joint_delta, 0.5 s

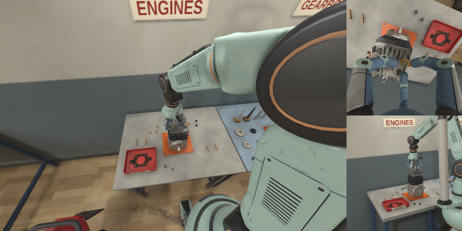R joints -22 10 111 -3 53 -53, 391 155 261, 0 0 -100, 25 97 0, 30, tips 0 -23 132, 20 11 132, -20 11 132. Torso joints 296. Base. Head -8 50. Camera 48 199 744, 64 -9 -77, -14 -99 0

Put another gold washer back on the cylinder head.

R478541358500601581499t500501500i499500500m501499500 B500500500
